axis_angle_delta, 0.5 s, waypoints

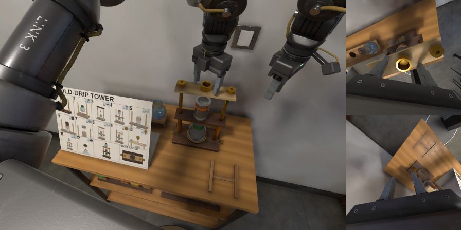R 600 -123 348, 0 0 -100, -87 49 0, 42. L 582 83 330, 0 0 -100, -45 -89 0, 76. Base. Head 21 49. Camera 123 28 692, 61 23 -76, 36 -93 0

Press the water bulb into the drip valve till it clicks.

right position: 0.0 0.0 0.0
left position: 0.6 4.6 4.5; rotation: -0.01 -0.01 -1.00 1.8
base: 0.0 0.0 0.0
